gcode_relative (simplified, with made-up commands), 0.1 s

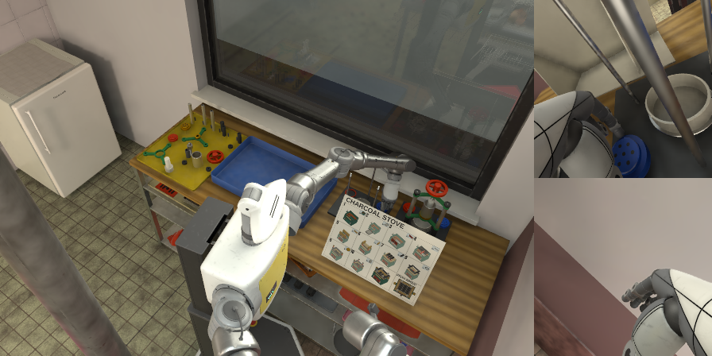R 533 -176 1255, 0 0 -100, 100 0 0, 104, tips 9 -10 133, 25 112 135, 7 113 135, -11 113 131. L 354 732 813, -2 2 -100, -17 99 2, 42, tips 12 -10 134, 17 -89 136, 7 -47 70, -11 -45 62. Base. Camera 402 -643 2407, -29 61 -74, 91 41 -1

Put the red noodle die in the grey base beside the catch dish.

T2 G91 G1 X0.1 Y0.2 Z0.8 A0.0 B0.0 C0.0 S43.0
T2 M100 (thumb) 0.5 -1.6 0.0
T2 M100 (middle) 0.0 0.0 1.9
T2 M100 (ring) 0.0 0.1 1.5
